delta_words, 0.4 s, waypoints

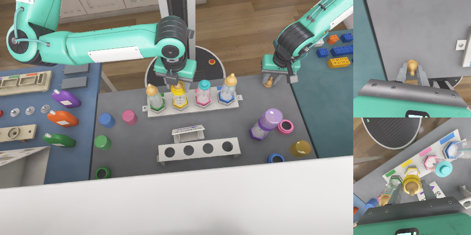R -46 538 338, -2 100 0, 96 2 -28, 51. L 300 655 416, 0 100 -1, -99 0 17, 26. Base. Camera 672, -9 92 39, 100 9 0

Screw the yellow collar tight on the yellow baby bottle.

R right 2 down 1 away 1 cw 42 tipright 1 close 9 L right 0 tipaway 0 close 1 B500500500
